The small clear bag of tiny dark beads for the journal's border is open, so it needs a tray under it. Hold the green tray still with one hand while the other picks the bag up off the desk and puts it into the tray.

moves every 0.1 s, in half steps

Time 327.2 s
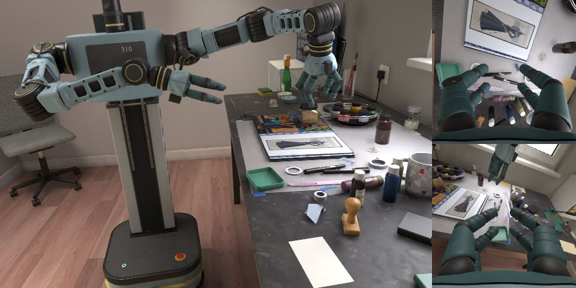C523 R503550461594534501511472405019t519482631i519517631m481517631r481483631e374547466 L575560478513595529596481519050t519533631i519467631m481467631r481533631e538510534

R587530530 L543506492545576487500e473466432
R584532527497496503500 L543504495547574488500e474476439
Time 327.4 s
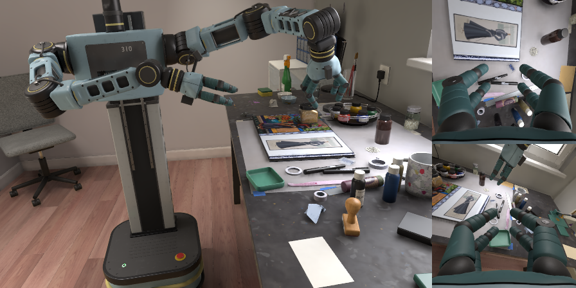C523 R511553464594535502513472405019t519482631i519517631m481517631r481483631e382546468 L579560477524590538597477495050t519533631i519467631m481467631r481533631e536507529

R577534525 L544506496550574488500
R566532522499500501500 L544506496553572488500
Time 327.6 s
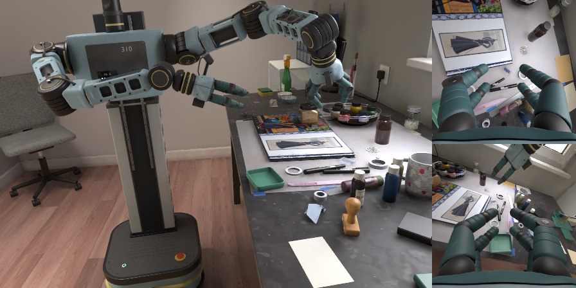C523 R518556466593536503514471405019t519482631i519517631m481517631r481483631e389545471 L583561477535583544593476471050t519533631i519467631m481467631r481533631e534506524

R551526518 L542508498554568490500
R535520513 L541506499554562490500
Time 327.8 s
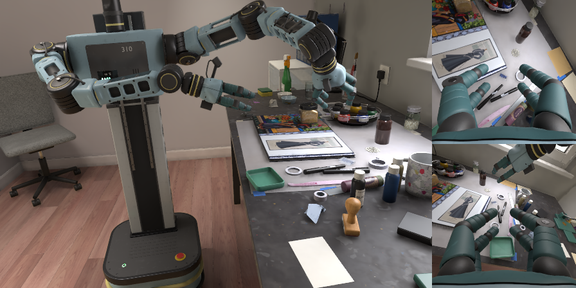C523 R522558467593536503514471405019t519482631i519517631m481517631r481483631e394545474 L588561477547574549584480450050t519533631i519467631m481467631r481533631e533506520

R521514507e527490516 L537506501551556489500
Re514492509 L534506501547548491500
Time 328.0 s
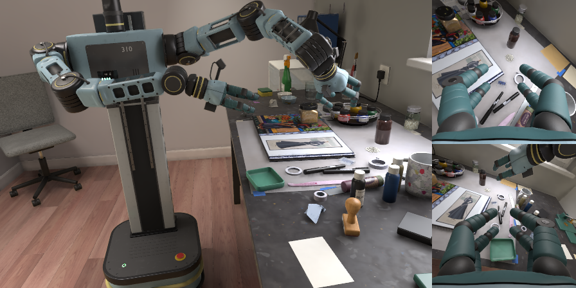C523 R524559468593536502514471405019t519482631i519517631m481517631r481483631e396545476 L591562476557565551574486434050t519533631i519467631m481467631r481533631e532506518

L528504500541540491500
L523504500534530492500
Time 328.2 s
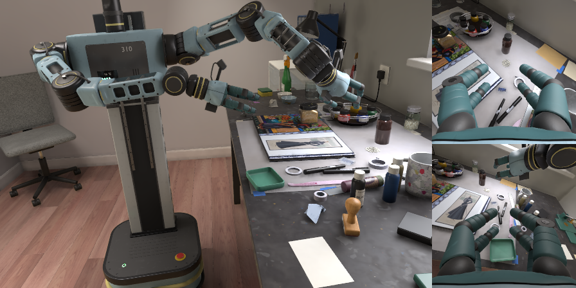C523 R524559467593536502513471405019t519482631i519517631m481517631r481483631e397544476 L594562476564557551566493425050t519533631i519467631m481467631r481533631e531506516

L516502502526522495500
L511502503517516495500
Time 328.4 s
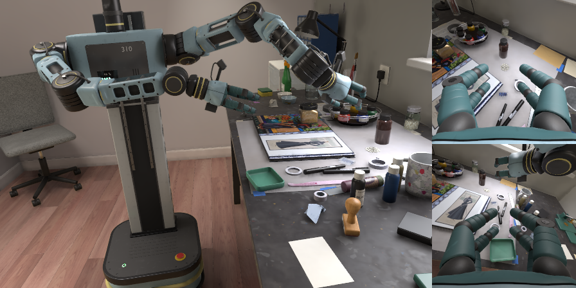C523 R524560467593536502513471405019t519482631i519517631m481517631r481483631e397544476 L596563476568552552561498421050t519533631i519467631m481467631r481533631e531507515

L506500503509510497500
hold
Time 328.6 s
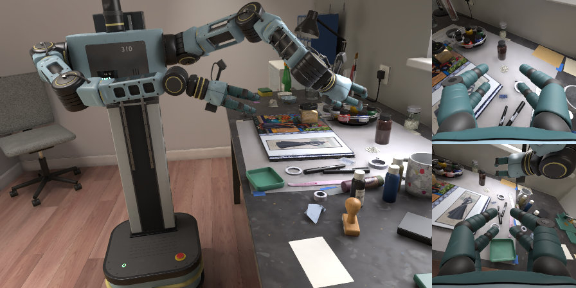C523 R524560467593536502513471405019t519482631i519517631m481517631r481483631e397544476 L596563476570550551559500419050t519533631i519467631m481467631r481533631e531507515

hold
L497496503500500500500
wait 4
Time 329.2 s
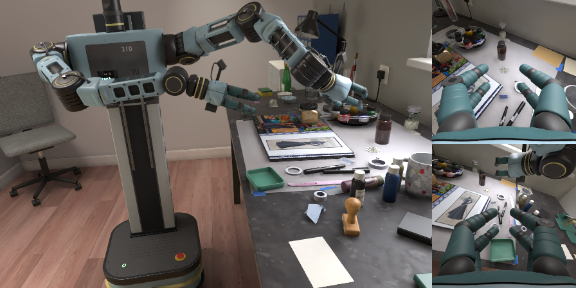C523 R524560467593536502513471405019t519482631i519517631m481517631r481483631e397544476 L596563476570550551559500419050t519533631i519467631m481467631r481533631e531507515

R496498504 L496496504
R494496506 L494496506
hold
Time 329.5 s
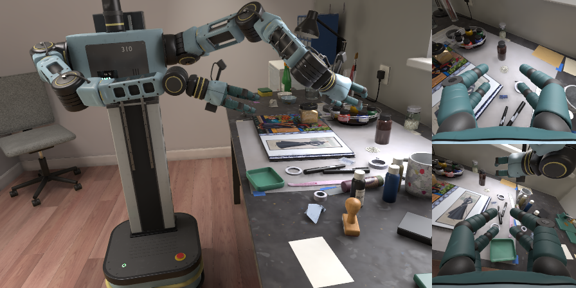C523 R524559468593536502513471405019t519482631i519517631m481517631r481483631e396544476 L596562476570550551559500419050t519533631i519467631m481467631r481533631e531507515

hold
hold
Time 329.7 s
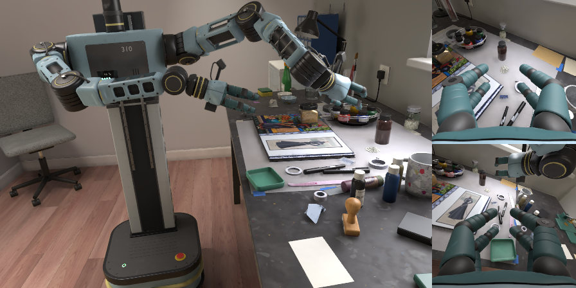C523 R524559468593536502513471405019t519482631i519517631m481517631r481483631e396544476 L596562477570550551559500419050t519533631i519467631m481467631r481533631e531507516

hold
R496504501 L497502503
R497514503e503516503 L497512503e497520494
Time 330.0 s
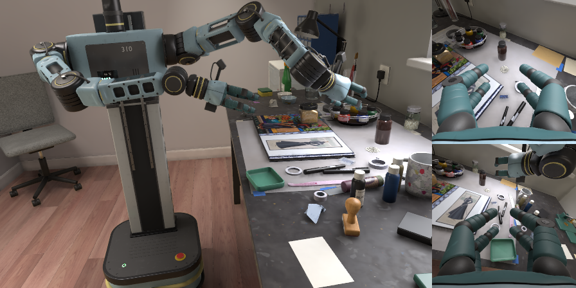C523 R524560468593536502513471405019t519482631i519517631m481517631r481483631e396544476 L596563477570550551559500419050t519533631i519467631m481467631r481533631e531507516

R497528503e503530503 L497528503e497534494
R497544503e503546503 L497544503e499550496
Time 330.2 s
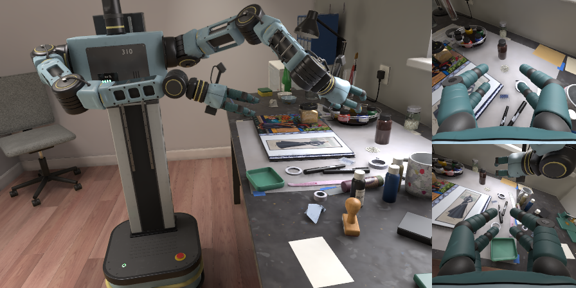C523 R524563468593536502513471405019t519482631i519517631m481517631r481483631e396546476 L596566477570550551559500419050t519533631i519467631m481467631r481533631e531509515

R497556503e503554503 L497556500e499558493
R497562503e503558503 L496562501e499562493
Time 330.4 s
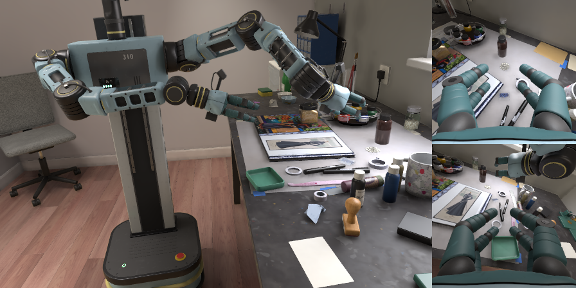C523 R524568468593536502513471405019t519482631i519517631m481517631r481483631e396551476 L596571477570550551559500419050t519533631i519467631m481467631r481533631e531513515

R496562501e503560503 L497560503e499564493
R496560501e503560503 L497558503e499564496
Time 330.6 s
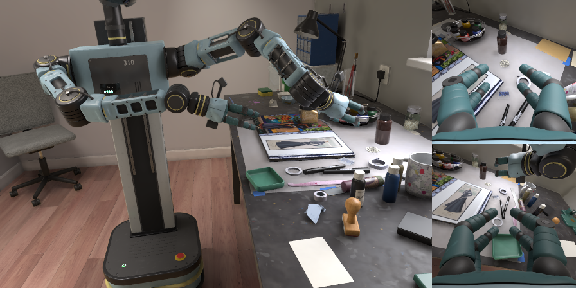C523 R524573468593536502513471405019t519482631i519517631m481517631r481483631e396556476 L596576477570550551559500419050t519533631i519467631m481467631r481533631e531518515

R496556501e503560503 L497556503e499562496
R497554503e503558503 L499554501e499562496
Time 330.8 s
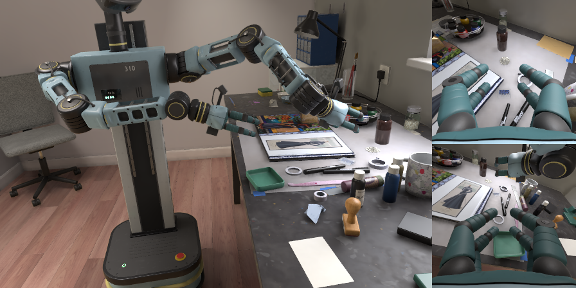C523 R524578468593536502513471405019t519482631i519517631m481517631r481483631e396561476 L596581477570550551559500419050t519533631i519467631m481467631r481533631e531523515

R497554503e503556503 L499554501e499562496
R497554503e503556503 L499554501e499560496
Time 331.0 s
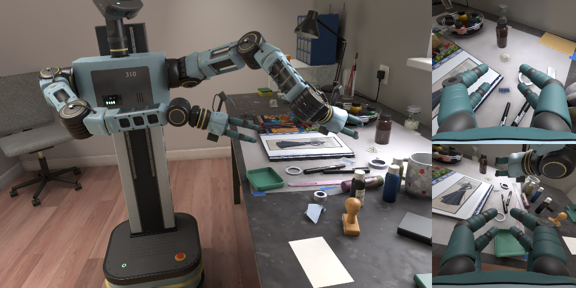C523 R524583468593536502513471405019t519482631i519517631m481517631r481483631e396566476 L596586476570550551559500419050t519533631i519467631m481467631r481533631e531528515

R497552503e503554503 L497552503e499558496
R497552503e503554503 L497550503e499556496
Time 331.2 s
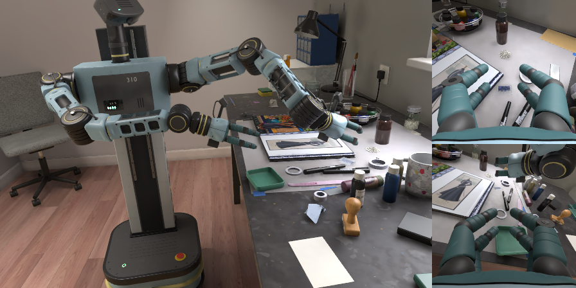C523 R524587468593536502513471405019t519482631i519517631m481517631r481483631e396570476 L596591477570550551559500419050t519533631i519467631m481467631r481533631e531533515

R497552503e503554503 L497550503e499556496
R497550503e503552503 L497550503e499556496
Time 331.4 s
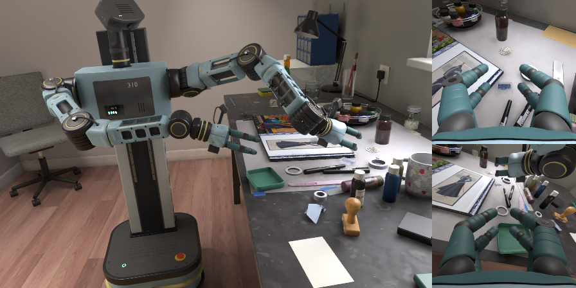C523 R524592468593536502513471405019t519482631i519517631m481517631r481483631e396575476 L596595477570550551559500419050t519533631i519467631m481467631r481533631e531537515

R497548503e503552503 L497548503e499556496
R497542503e503548500 L497542503e499554499
